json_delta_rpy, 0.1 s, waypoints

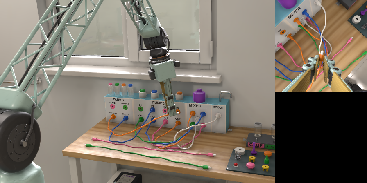R 934 -126 176, 9 -15 -98, -81 -59 1, 13. Camera -576 -621 761, 88 38 -29, 38 -92 -6

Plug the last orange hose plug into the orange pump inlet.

{"arm": {"position": {"x": 22.5, "y": 5.9, "z": 3.0}, "rotation": {"roll": 0.4, "pitch": -0.7, "yaw": 8.9}, "grip": 0.00}}
